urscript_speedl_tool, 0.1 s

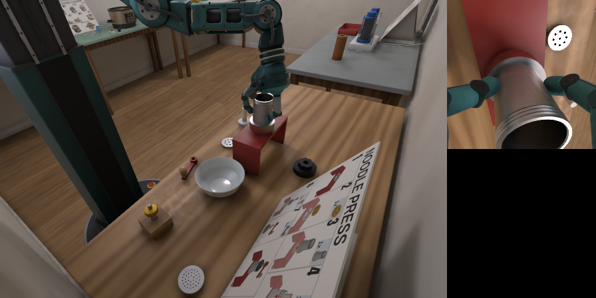R 101 356 603, -9 97 23, -36 -24 90, 52, tips 0 -34 152, 30 17 152, -30 17 152. Base. Camera 526, -3 64 77, 100 5 0

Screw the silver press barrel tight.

speedl(in_tool([-0.001, 0.000, -0.003, -0.01, -0.52, 2.10]), a=5)
rq_move(191)
set_thumb([0.000, 0.000, 0.000])
set_index([0.000, 0.000, 0.000])
set_middle([0.000, 0.000, 0.000])
set_base([0.000, 0.000, 0.00])
